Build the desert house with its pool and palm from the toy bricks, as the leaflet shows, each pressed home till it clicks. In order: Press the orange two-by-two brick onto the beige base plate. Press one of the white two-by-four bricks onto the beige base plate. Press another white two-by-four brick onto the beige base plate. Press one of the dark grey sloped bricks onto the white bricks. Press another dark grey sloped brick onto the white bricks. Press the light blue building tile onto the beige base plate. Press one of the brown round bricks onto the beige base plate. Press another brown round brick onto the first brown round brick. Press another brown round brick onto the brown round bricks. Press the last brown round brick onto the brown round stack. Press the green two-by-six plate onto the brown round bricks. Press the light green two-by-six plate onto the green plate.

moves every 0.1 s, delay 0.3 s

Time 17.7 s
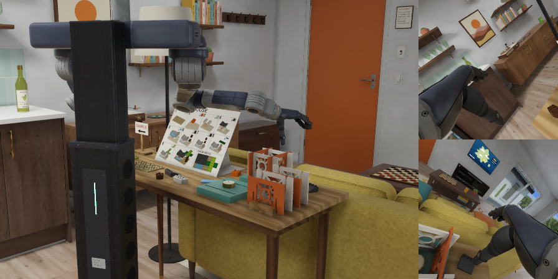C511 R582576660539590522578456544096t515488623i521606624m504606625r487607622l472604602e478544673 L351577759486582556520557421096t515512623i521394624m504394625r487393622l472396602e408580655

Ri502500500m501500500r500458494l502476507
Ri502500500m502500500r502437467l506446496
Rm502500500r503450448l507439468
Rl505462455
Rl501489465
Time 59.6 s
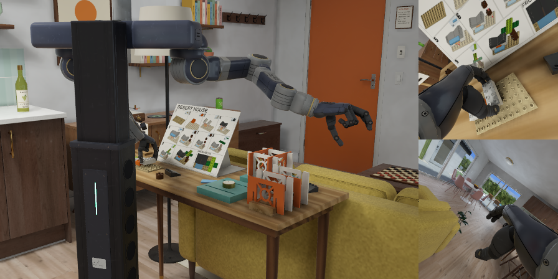C511 R609559570555582484579443478078t515500624i524593625m506593625r490540566l478539559e544514651 L430620734501600498432499426058t515489625i524417626m506416625r490458556l478459551e426574643

L499502500
L499503500
L499505499
L499508499
L498511499
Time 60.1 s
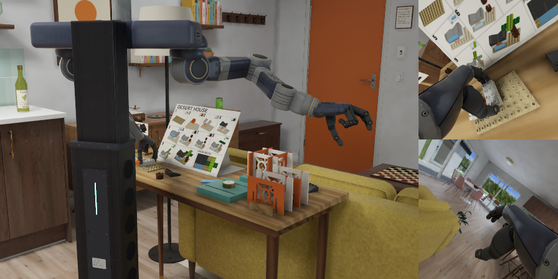C511 R609559570555582484579443478078t515500624i524593625m506593625r490540566l478539559e544514651 L430622734501600498432499426058t515489625i524417626m506416625r490458556l478459551e425574644

L498515499499500500500
L498518499
L498518499
L498519498
L497518498
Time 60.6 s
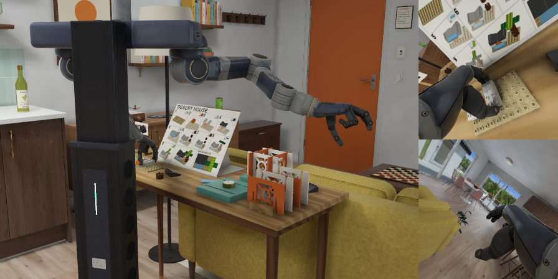C511 R609559569555582485579443478078t515500624i524593625m506593625r490540566l478539559e543514652 L430623735502600499433500426058t515490624i524418625m506417624r490458556l478459551e424574644

L497512498
L497505498e501500498
L497504498
hold
hold
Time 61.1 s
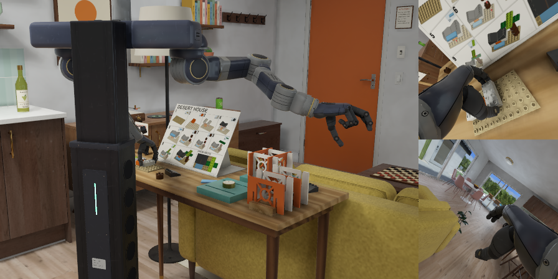C511 R609559569555582485579443478078t515500624i524593625m506593625r490540566l478539559e543514652 L430624735501600498433500426058t515491624i524419625m506418624r490458556l478459551e424574644

hold
R499499500e496519503
Re491540505
Re488548503
R499499500500500499500e486547501
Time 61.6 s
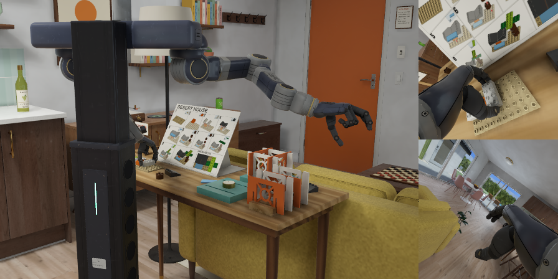C511 R609559569555582484579443478078t515500624i524593625m506593625r490540566l478539559e543514652 L430623735502600498433500426058t515491624i524418625m506418624r490458556l478459551e425574644

Re485546497
Re484545493
Re483544489
Re483542486
Re482540483
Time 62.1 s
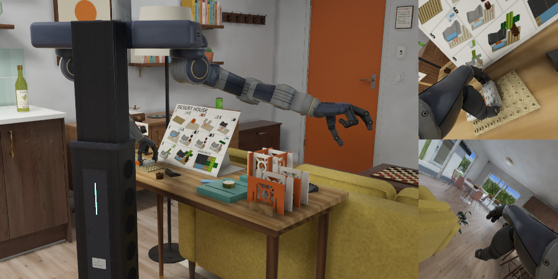C511 R609559570555582484579443478078t515500624i524593625m506593625r490540566l478539559e537537652 L430623735502600498433500426058t515491624i524418625m506418624r490458556l478459551e425574644

Re482538479
Re482536477
Re482533475
Re482529473
Re482525472
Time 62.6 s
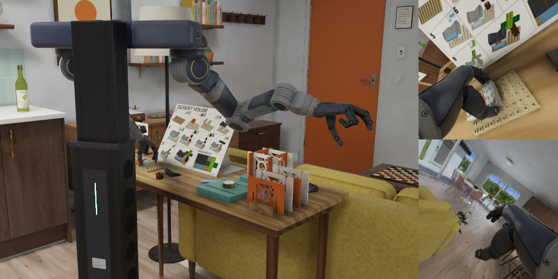C511 R609559570555582484579443478078t515500624i524593625m506593625r490540566l478539559e528559644 L430623735502600498433500426058t515491624i524418625m506418624r490458556l478459551e425574644

Re483522471
Re485519472
Re486516473
Re489511479
hold
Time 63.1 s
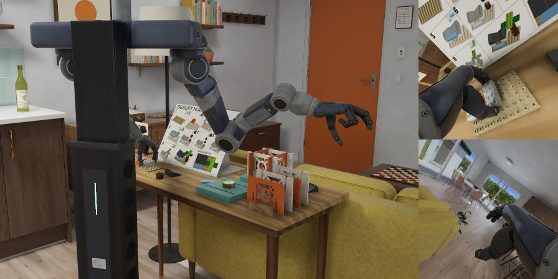C511 R609559570555582484579443478078t515500624i524593625m506593625r490540566l478539559e518575629 L430623735502600498433500426058t515491624i524418625m506418624r490458556l478459551e425574644

hold
hold
Le496503499
L498504499e485510497
Le475516495
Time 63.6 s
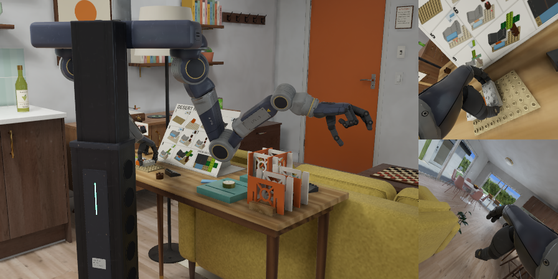C511 R609559570555582485579443478078t515500624i524593625m506593625r490540566l478539559e514579621 L430623735502600498433500426058t515491624i524418625m506418624r490458556l478459551e425574644

Lt501466494i499516498r500499499e472516496
Le472514497
Le473512498
Le475510499
Le477508499
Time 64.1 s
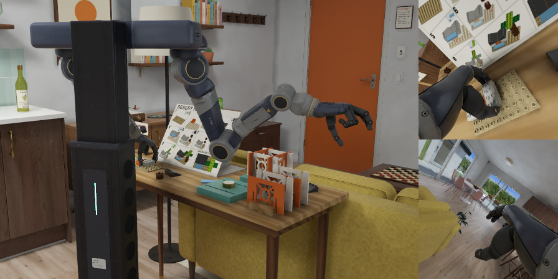C511 R609559570555582485579443478078t515500624i524593625m506593625r490540566l478539559e514579621 L430623735501600498433500426058t515491624i524418625m506418624r490458556l478459551e417579643

Le478507500
Le480506500
Le481505500
hold
L498505498e491502499
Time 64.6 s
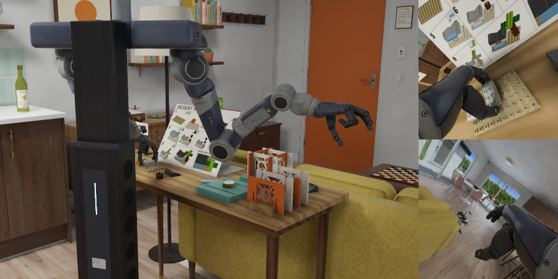C511 R609559570555582485579443478078t515500624i524593625m506593625r490540566l478539559e514579621 L430623735501600498433500426058t515491624i524418625m506418624r490457556l478459551e404584643

hold
hold
L498503498t501471496i499514499m500513498
L498501498t500488499i500506499m500505499
Lt500501500i500499500m500499500
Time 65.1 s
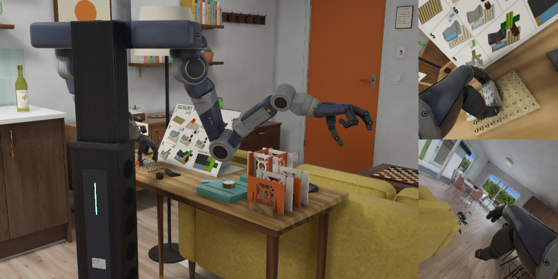C511 R609559570555582485579443478078t515500624i524593625m506593625r490540566l478539559e514579621 L430623735501600498433500426058t515491624i524418625m506418624r490457556l478459551e398585643

L498501499t500502500i500498500m500498500
Lt500503500i500497500m500498500
L498500499t500503500i500497500m500497500
L499499499t500507500i500493500m500492500r500500503l500501502
L499497499t500505500i500495500m500494500r500501504l500502505
L499491499t500502500m500497500r500502507
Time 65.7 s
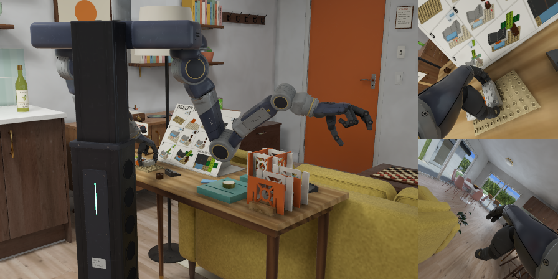C511 R609559570555582484579443478078t515500624i524593625m506593625r490540566l478539559e514579621 L430623735501600498433499426063t515493624i524415625m506415625r490457556l478459551e398585643

L499485499501499499500t500499500
L501483497504495498500m500500501r500499503l500500502
L502485494506491497500t500502500i500497500m500498501r500500502
L505487491508488496500t500502500r500500502l501500502
L508488488509487495500i500498500r500501503
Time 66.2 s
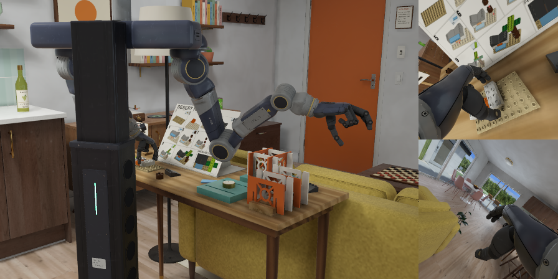C511 R609559570555582484579443478078t515500624i524593625m506593625r490540566l478539559e514579621 L429620734502600499433500426074t515498624i524409625m506409625r490459562l478461556e398585643

L510490485508486494500r500501501l501500502
L511493484507486493500r500501501
L512495484506486492500
L513496484505485491500
L514497482503485491500
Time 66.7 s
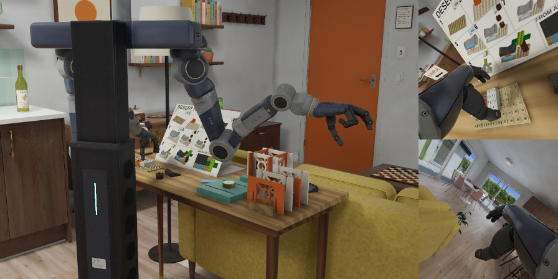C511 R609559570555582484579443478078t515500624i524593625m506593625r490540566l478539559e514579621 L433613730508599514452516414078t515500624i524407625m506407626r490459566l479461559e387587632

L514498482501485492500
L515499482498484493500
L515500482496483493500
L515500483495484495500
L515501484494484497500
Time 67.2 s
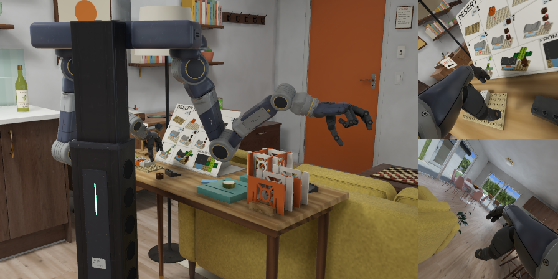C511 R609559570555582484579443478078t515500624i524593625m506593625r490540566l478539559e514579621 L441611721517595525480528406078t515500624i524407625m506407626r490460566l479461559e375587627

L515502484492484498500
L514503484491485500500
L514503485490486502500
L514504486490486503500
L513505487491486504500
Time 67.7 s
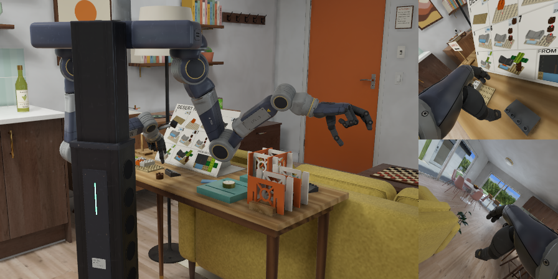C511 R609559570555582484579443478078t515500624i524593625m506593625r490540566l478539559e514579621 L450612712517596521512519403078t515500624i524407625m506407626r490460566l479461559e382587631

L512506488491487506500
L510506489492488506500
L508505491494490505500
L505505494496493504500
L503503496497496503500
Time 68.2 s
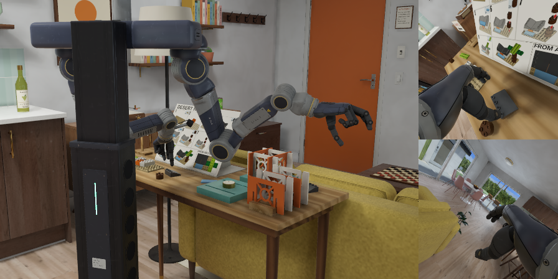C511 R609559570555582484579442478078t515500624i524593625m506593625r490540566l478539559e514579621 L458614704507600507537504407078t515500624i524407625m506407626r490460566l479461559e399586636

L501501498498498501500
hold
L499500499500500500500
hold
L499501500
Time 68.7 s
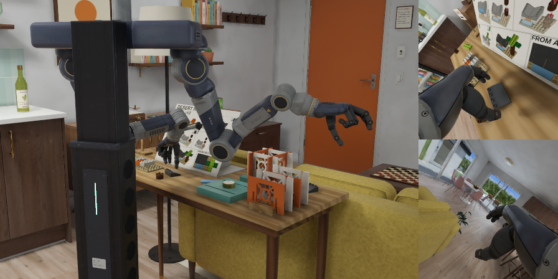C511 R609559570555582484579443478078t515500624i524593625m506593625r490540566l478539559e514579621 L461617701500600500548500412078t515500624i524407625m506407626r490460566l479461559e407583638

L499507501
L499514501500499500500
L499517501
L499516500t500496500i500503500m500503500
L499512499t500493501m500502500
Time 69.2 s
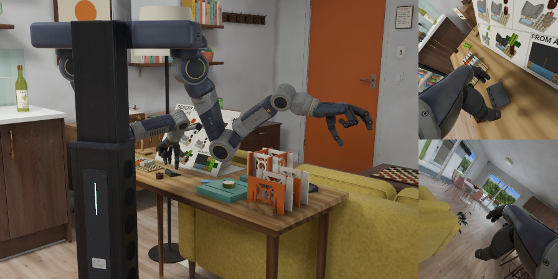C511 R609559570555582484579443478078t515500624i524593625m506593625r490540566l478539559e514579621 L461618701500600500548500412078t515500624i524407625m506407626r490460566l479461559e407583638

L499507499t500497500i500503500m500503500
L499503499t500494500i500503500m500503499r500500499
Lt500501500i500501500m500501500r500499500
Lt500502500
Lt500496500i500505500m500505500
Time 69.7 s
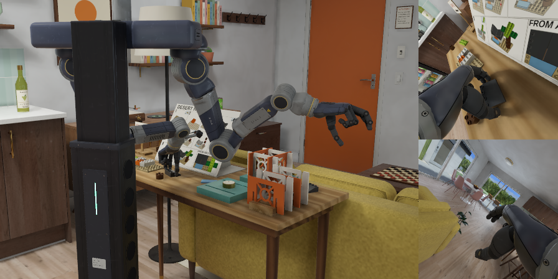C511 R609559570555582484579443478078t515500624i524593625m506593625r490540566l478539559e514579621 L461626702500600500549500413071t515495625i524410625m506409626r490460566l479461559e406584638

Lt500496500m500505500
Lt500496500i500505500m500505500
Lt500501500i500505500m500505500
Lt500500499i500501500m500501500
Lt501487499i499505500m500505499r500500499l500500499
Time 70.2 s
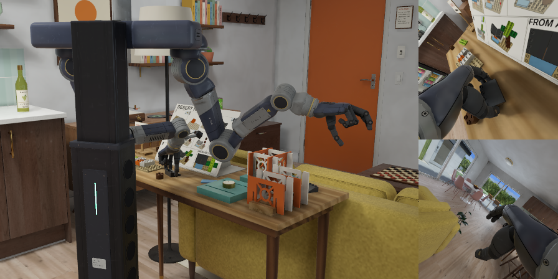C511 R609559570555582484579443478078t515500624i524593625m506593625r490540566l478539559e514579621 L461626702500600500549500413062t515492625i524415625m506415625r490459566l479461560e406584638

Lt502473497i499509499m500509498r500500497l500500497
Lt502466495i499515499m500514497
L499496500t502468495m500515497r500500497l501500497
L499489500t502467493i499518497m500517496r500500497l501499498e503499497
L499483499l501499498
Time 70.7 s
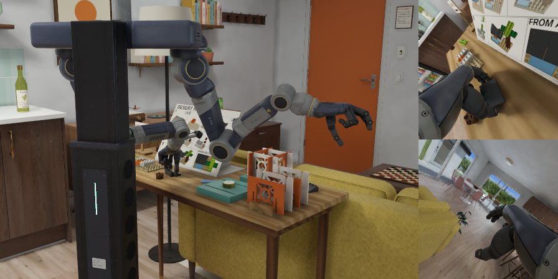C511 R609559570555582484579443478078t515500624i524593625m506593625r490540566l478539559e514579621 L461626702500600500549500413059t515490624i524416625m506416625r490459564l479460558e406584638

L499480499r500500497l500500498
L499483499
L499491500i498517498r499500497l500500498
hold
hold
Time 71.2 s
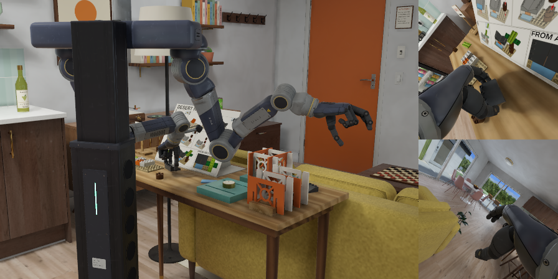C511 R609559570555582485579443478078t515500624i524593625m506593625r490540566l478539559e514579621 L461619702500600500549500413058t515490624i524417625m507417625r491459560l479460554e408583637

Lr500499498l500499498
L498497500501501499500
L497493501503503497500
L495488502505506495500i499518498r500498499
L492485503507509493500
L490483506509510492500
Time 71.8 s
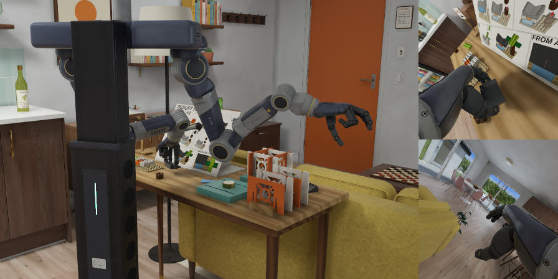C511 R609559570555582484579443478078t515500624i524593625m506593625r490540566l478539559e514579621 L461617702500600500548500412058t515489624i524417625m507417625r490459557l478459551e408583637

L488482508511511493500
L486482510512512494500
L484483512512513494500
L482485514512513496500
L480487516513512498500
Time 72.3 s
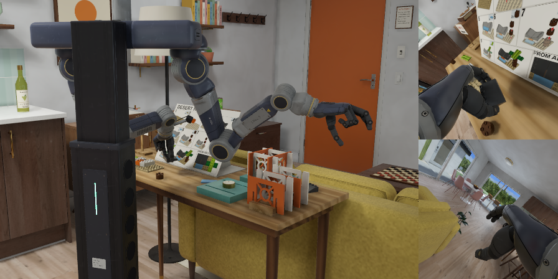C511 R609559570555582484579443478078t515500624i524593625m506593625r490540566l478539559e514579621 L457609705513598514534509406058t515489624i524417625m507417625r490457556l478459551e395586635

L479489517513513500500
L478491519512513502500
L477494521510513504500
L477496522508514507500
L476498523506514509500
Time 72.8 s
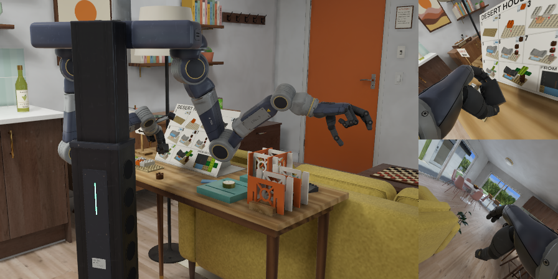C511 R609559570555582484579443478078t515500624i524593625m506593625r490540566l478539559e514579621 L449602713523593530514527405058t515489624i524417625m507417625r490457556l478459551e377587630

L476500523503514510500
L477502523500513511500
L478503522498513512500
L480505521496513512500
L481507520494513511500
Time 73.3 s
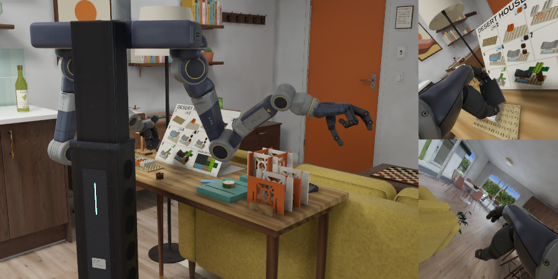C511 R609559570555582485579443478078t515500624i524593625m506593625r490540566l478539559e514579621 L436600727520591536481540410058t515489624i524417625m507417625r490457556l478459551e373586626

L483509518492513510500
L484511517490513509500e541494531
L486513516489512508500e538491535
L488515513489512507500
L490516510490511506500
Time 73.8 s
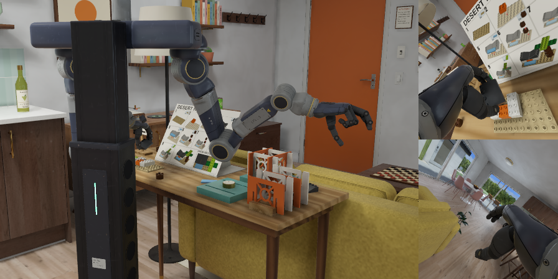C511 R609559570555582485579443478078t515500624i524593625m506593625r490540566l478539559e514579621 L426603737510596525456527415058t515489624i524417625m507417625r490457556l478459551e391587634

L494516506491509504500
L497516502494506503500
L498514500
L498509499
L499504499
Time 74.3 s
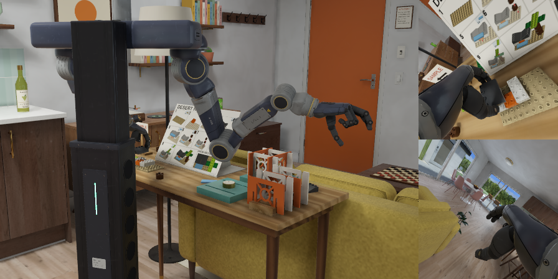C511 R609559570555582484579443478078t515500624i524593625m506593625r490540566l478539559e514579621 L419612744500600503434502425058t515489624i524417625m507417625r490457556l478459551e404582652

hold
hold
hold
hold
L498501499
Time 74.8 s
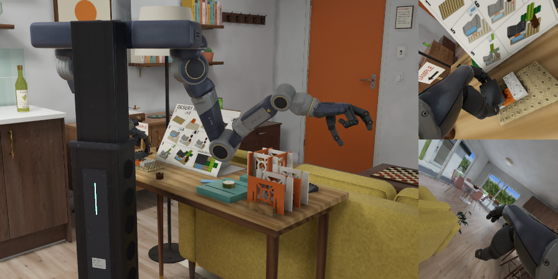C511 R609559570555582485579443478078t515500624i524593625m506593625r490540566l478539559e514579621 L419616744499600501433500426058t515489624i524417625m507417625r490457556l478459551e404582652

L497503499
L498504500
L499504500
L499503500
L499503499
L499505499
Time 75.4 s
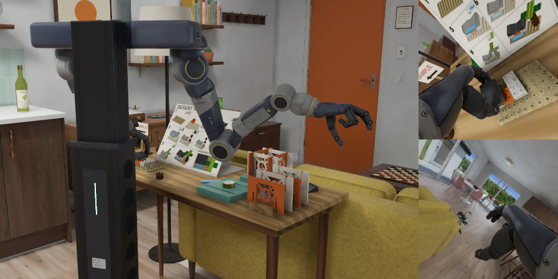C511 R609559570555582484579443478078t515500624i524593625m506593625r490540566l478539559e514579621 L419618744499600501433500426058t515489624i524417625m507417625r490457556l478459551e404582652

L499507499
L498509499499500500500
L498512499
L498512499
hold
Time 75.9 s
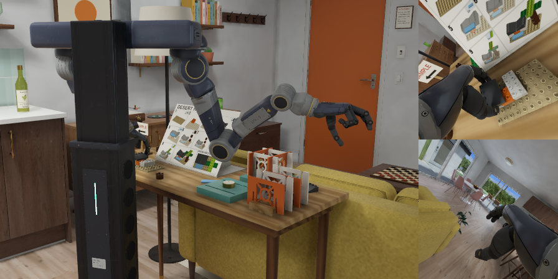C511 R609559569555582485579443478078t515500624i524593625m506593625r490540566l478539559e514579621 L419619744499600502433501426058t515490624i524418625m507417625r490457556l478459551e404582652

L498507498
L498504498
L498504498499500500500
hold
L498504498
